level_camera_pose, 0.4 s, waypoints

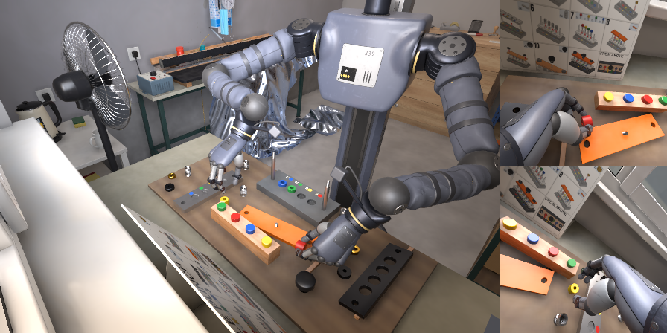R -65 515 660, -2 100 -2, -76 -3 -65, 32, tips 15 24 124, 24 70 126, 7 70 125, -10 40 66, -22 39 59. L 116 544 469, -43 73 52, 50 -29 82, 7, tips 15 -32 124, 15 -64 125, 7 -45 63, -10 -43 56, -22 -42 51. Base. Camera 596, -1 57 82, 100 1 0
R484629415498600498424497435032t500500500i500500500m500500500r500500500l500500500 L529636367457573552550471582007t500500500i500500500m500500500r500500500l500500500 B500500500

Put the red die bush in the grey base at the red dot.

R484629415498600498424497435031t500501500r500499499 L529631367462578550551473582000t502489497i502511497m500501501r500501500l501501501 B500500501
